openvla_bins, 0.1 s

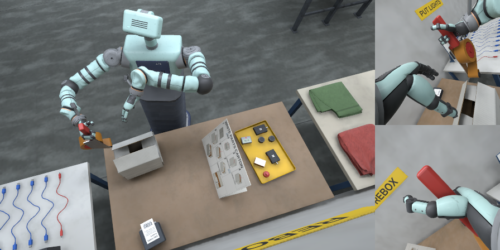R -403 42 999, 99 15 -4, -15 93 -33, 6, tips 70 13 84, 17 32 56, 5 32 56. L -288 -57 1074, -20 53 83, 34 -76 56, 78, tips 13 6 104, 18 -85 105, 3 -84 105. Base. Camera 1480, -2 -43 -90

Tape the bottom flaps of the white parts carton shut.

116 138 137 125 128 130 25 128 128 128 128 128 128 128 128 128 128 140 141 130 117 118 244 128 128 128 128 128 128 128 128 128 128 128 128
